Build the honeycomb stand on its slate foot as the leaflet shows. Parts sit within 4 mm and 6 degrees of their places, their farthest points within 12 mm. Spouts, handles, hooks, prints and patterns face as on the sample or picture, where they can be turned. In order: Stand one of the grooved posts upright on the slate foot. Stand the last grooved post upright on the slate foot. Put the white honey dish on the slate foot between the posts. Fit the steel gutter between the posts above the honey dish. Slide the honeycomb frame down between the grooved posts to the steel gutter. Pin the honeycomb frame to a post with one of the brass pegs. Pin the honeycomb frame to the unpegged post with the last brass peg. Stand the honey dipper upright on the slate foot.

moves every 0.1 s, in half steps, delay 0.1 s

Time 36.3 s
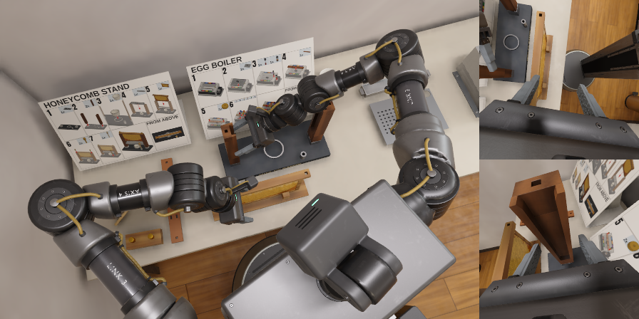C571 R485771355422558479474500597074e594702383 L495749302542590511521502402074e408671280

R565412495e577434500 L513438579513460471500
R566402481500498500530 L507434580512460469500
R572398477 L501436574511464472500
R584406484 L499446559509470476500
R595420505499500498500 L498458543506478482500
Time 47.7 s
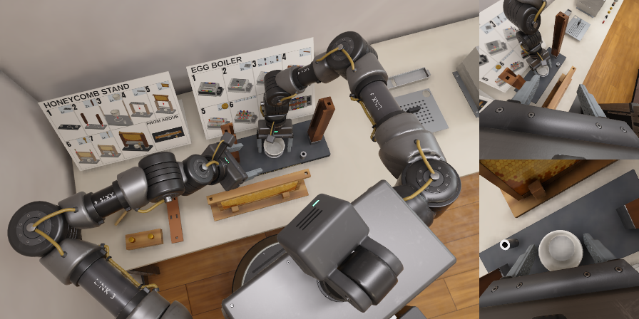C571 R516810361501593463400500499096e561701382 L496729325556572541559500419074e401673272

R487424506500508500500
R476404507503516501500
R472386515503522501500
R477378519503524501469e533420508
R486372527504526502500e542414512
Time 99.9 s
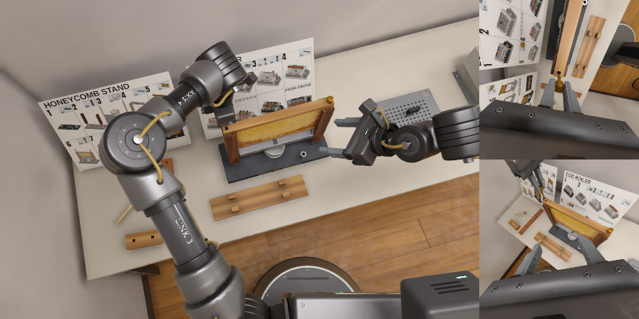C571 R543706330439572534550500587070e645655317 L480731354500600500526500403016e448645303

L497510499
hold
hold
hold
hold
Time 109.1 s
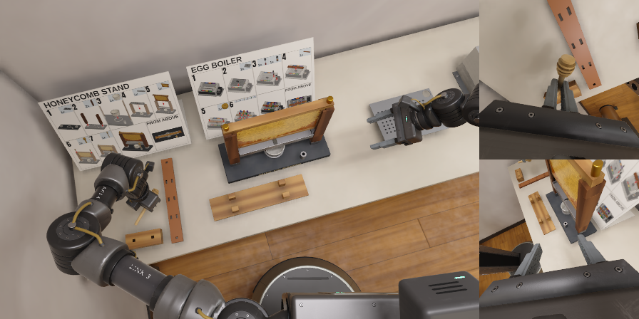C571 R582751350430572500499500600070e675690307 L417794309496600496587501450009e405690263

L627472511533476482500
L627474516534478484500e491496477
L627476520536478485500
L628478525537476487500
L625482529537476487500
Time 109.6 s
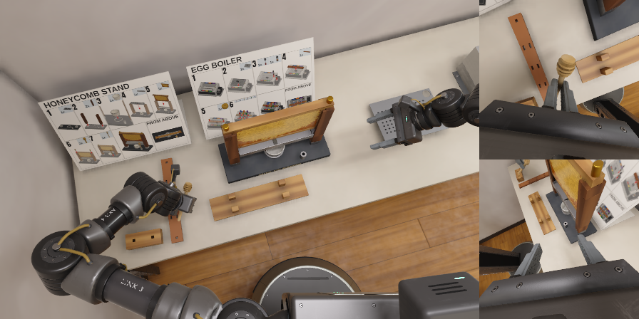C571 R582751350430572500499500600070e675690307 L449787313507596526595501469009e404691259

L625484531538478489500
L622484535537478491500
L619484537538478493500e554554584
L618486543539478495500e569562594
L617486545538478498500e588576598
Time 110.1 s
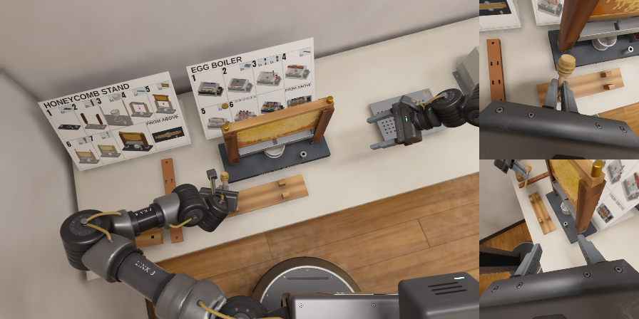C571 R582751350430572500499500600070e675690307 L481783322506581558599500489009e416703278

L613488550537478499500e605582591
L612488553538476500500e621578590
L609488555539476502500e635566586
L608490558538478505500
L604492563536480506500
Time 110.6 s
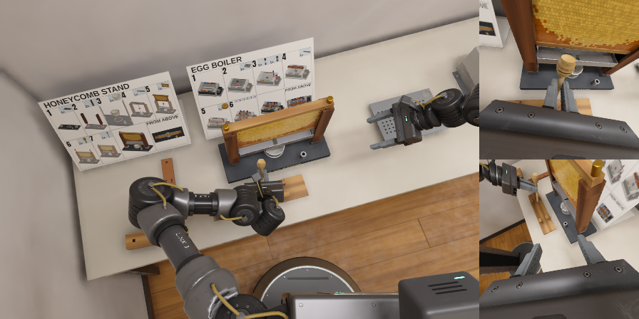C571 R582751350430572500499500600070e675690307 L510780335492558581599500510009e448722300

L603496564532480506500
L598502564528484507500
L591510564519488505500
L574518560512494504500
L559526551506496501500
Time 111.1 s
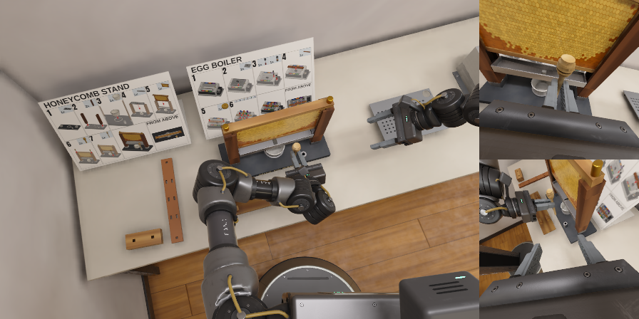C571 R582751350430572500499500600070e675690307 L535781351477536590597500525009e481728309

L534532533503498501500
L514534515
L499522503
L496508500
hold
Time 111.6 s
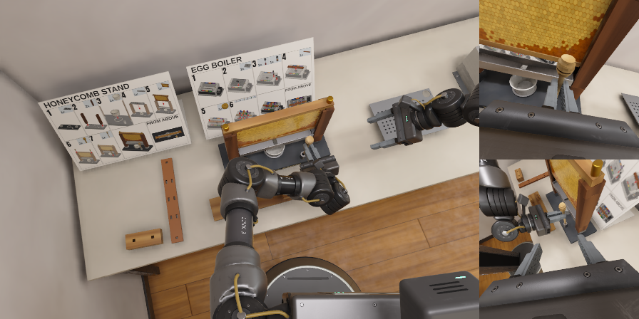C571 R582751350430572500499500600070e675690307 L542787357475534591596500526009e490729309

L498500501
hold
L498504501
L497508499
L497512499
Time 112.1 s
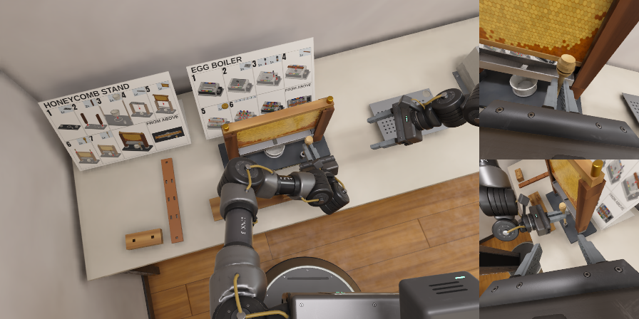C571 R582751350430572500499500600070e675690307 L541788357475534591596500526009e490729309

L500512500
L500512500
L502510499
L500512500
L500512500
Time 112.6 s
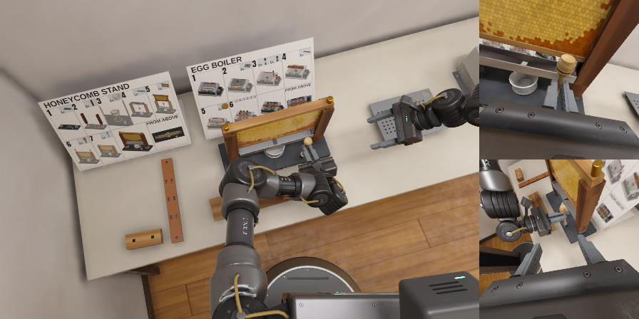C571 R582751350430572500499500600070e675690307 L541791357475534591597500526009e491729309

L499512498
L499512498
L500512500
L500510500
L500510500
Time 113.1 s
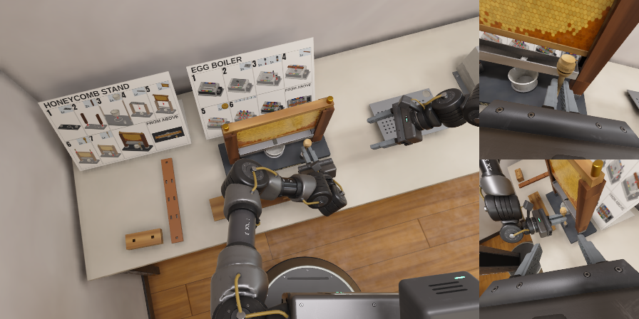C571 R582751350430572500499500600070e675690307 L541794357475534591596500526009e493730309

L500512500
L500512500
L500510500
L500510500
hold
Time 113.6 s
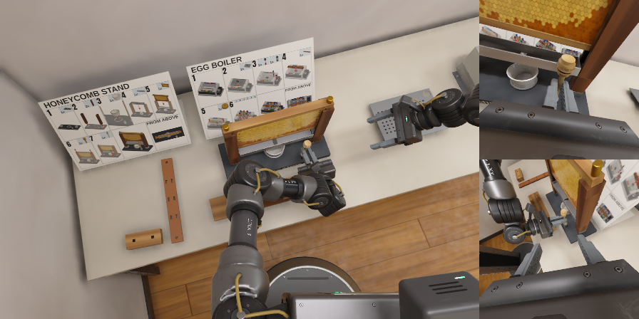C571 R582751350430572500499500600070e675690307 L541797357475534591596500526009e495731308

L500500500
hold
hold
hold
hold
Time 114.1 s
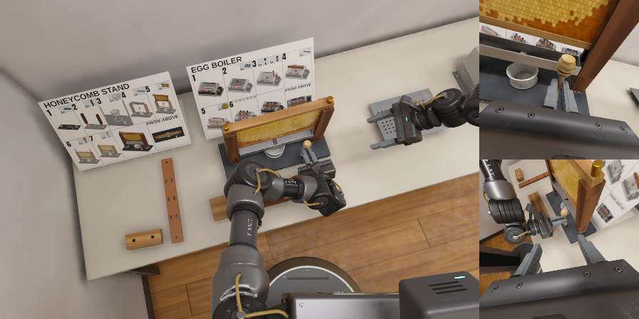C571 R582751350430572500499500600070e675690307 L541797357475534591596500526009e494731308

hold
L499500498500500500525
hold
hold
hold
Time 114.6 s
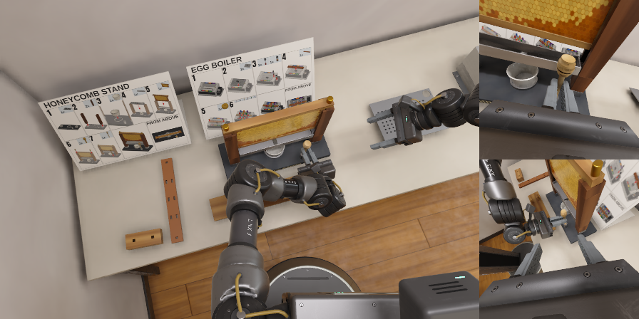C571 R582751350430572500499500600070e675690307 L541797357475534591597500526024e494731308

hold
hold
hold
hold
L501498497
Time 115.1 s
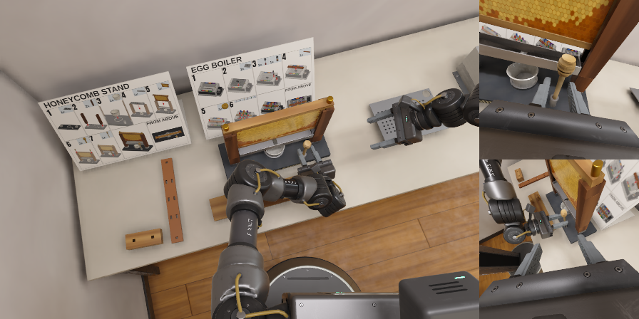C571 R582751350430572500499500600070e675690307 L541797357475534591597500526034e494731308

L506492482
L509486461
L516478438
L521470424
L522468421
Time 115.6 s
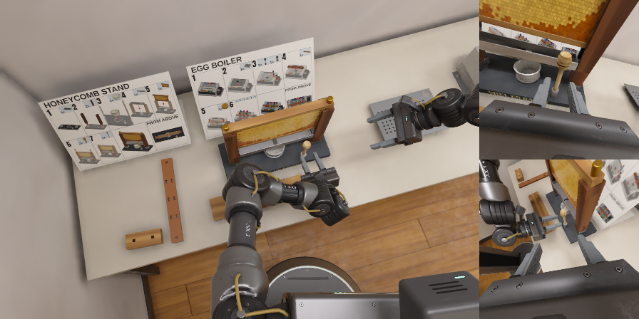C571 R582751350430572500499500600070e675690307 L544793345476535591597500526034e493734306

L519472427
L517480443
L514486461e521488508
L507490477e523472519
Le514478515
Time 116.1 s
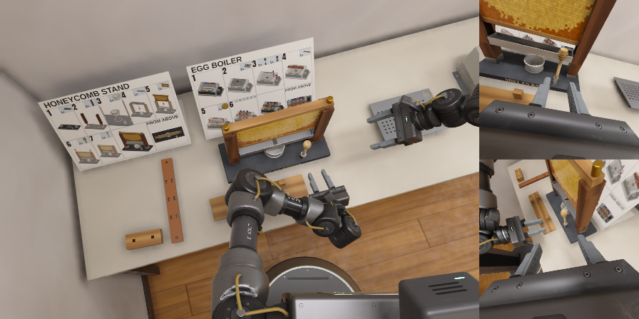C571 R582751350430572500499500600070e675690307 L548788332476534591597500526034e496734306

hold
hold
hold
hold
hold
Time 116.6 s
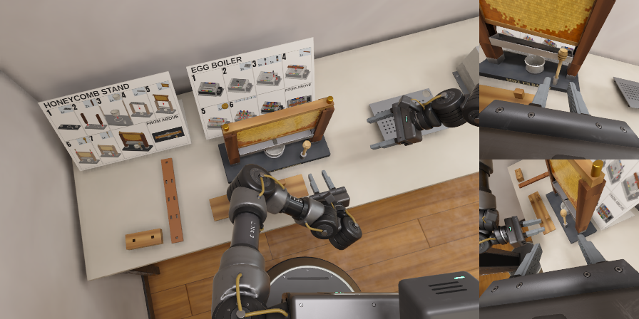C571 R582751350430572500499500600070e675690307 L548787332475534591597500526034e496734306

hold
hold
hold
hold
hold
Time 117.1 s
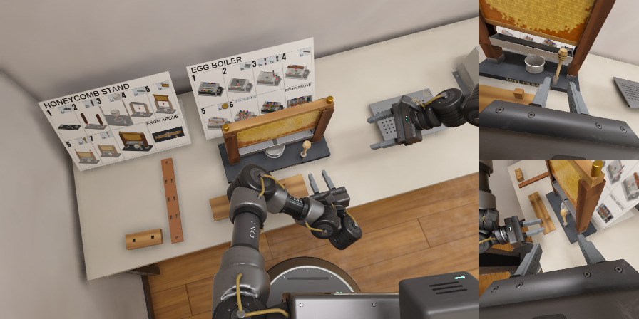C571 R582751350430572500499500600070e675690307 L548788332475534591597500526034e496734306

hold
hold
hold
hold
hold
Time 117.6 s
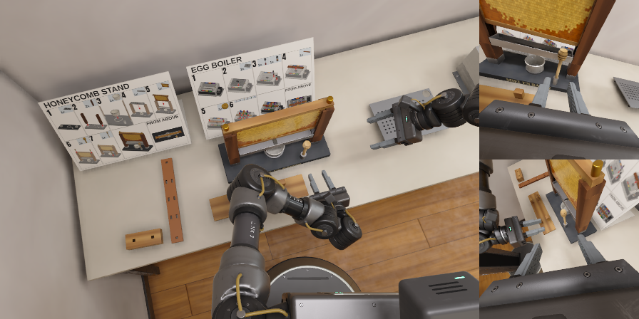C571 R582751350430572500499500600070e675690307 L548788332475534591597500526034e496734306

done
